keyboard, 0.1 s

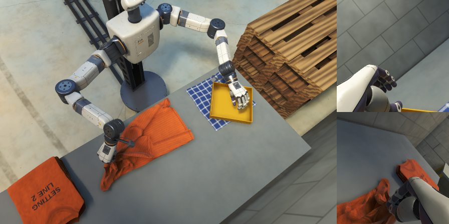R -265 1063 203, 0 100 0, -49 0 -87, 0, tips 14 45 123, 21 49 125, 1 50 127, -13 47 122, -27 49 110. L 414 1055 508, 23 82 -52, -33 57 75, 32, tips 15 -23 124, 21 -71 125, 4 -71 125, -12 -71 122, -28 -73 109. Base. Camera 2006, 2 91 40, 100 -2 0

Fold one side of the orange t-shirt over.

R> a8 r10 w4 q1
